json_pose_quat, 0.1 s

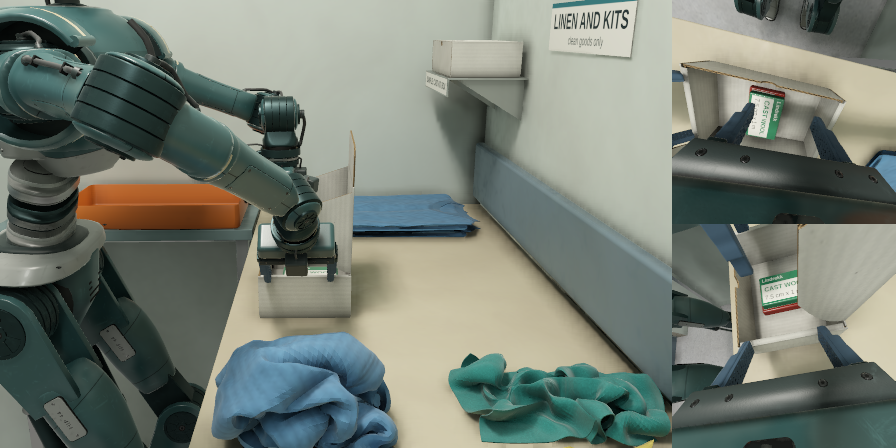R 389 -118 82, 2 67 -74, 100 -1 1, 90. L 358 36 108, 1 -1 -100, 3 100 -1, 78. Base. Camera 410 -1098 455, 4 96 -28, 100 -4 0
{"right": {"position": [0.389, -0.118, 0.082], "rotation": [0.248, -0.662, -0.658, -0.258], "gripper": 0.090}, "left": {"position": [0.358, 0.036, 0.108], "rotation": [0.006, 0.013, 1.000, -0.003], "gripper": 0.078}, "base": [0.000, 0.000, 0.000]}

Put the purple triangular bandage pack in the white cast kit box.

{"right": {"position": [0.388, -0.118, 0.071], "rotation": [0.245, -0.666, -0.659, -0.249]}, "left": {"position": [0.340, 0.097, 0.110], "rotation": [0.002, 0.011, 1.000, -0.001]}}
